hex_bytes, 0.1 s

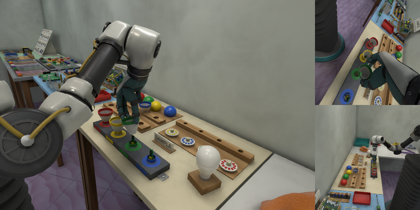R -71 260 510, 15 97 -21, -56 26 79, 49, tips 15 14 124, 24 77 125, 6 77 125, -10 43 56, -22 42 51. Base. Camera 372, 2 39 92, 100 -4 0

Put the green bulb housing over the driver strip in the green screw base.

7FD80680E800800800A51800800800800800800800800800800800800800800800800800800
